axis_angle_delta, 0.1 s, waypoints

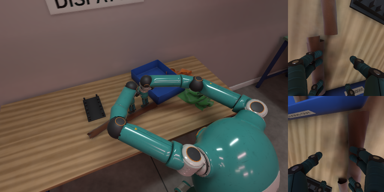R 618 120 69, 28 0 -96, -96 0 -28, 69, tips 0 -44 145, 12 42 147, -12 42 146. L 617 222 71, 28 0 -96, 96 1 28, 69, tips 0 44 145, 12 -42 146, -12 -42 146. Base. Camera -77 572 977, 57 -40 -72, -56 -83 1

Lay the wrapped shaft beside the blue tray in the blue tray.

right position: -1.2 0.0 0.2; rotation: 0.01 0.99 0.13 0.5; gripper: 6.3; thumb: 0.0 0.4 0.0; index: 0.0 -0.3 0.0; middle: 0.0 -0.3 0.0
left position: -1.2 0.0 0.2; rotation: -0.14 0.99 -0.03 0.5; gripper: 6.3; thumb: 0.0 -0.4 0.0; index: 0.0 0.4 0.0; middle: 0.0 0.4 0.0
base: 0.0 0.0 0.0
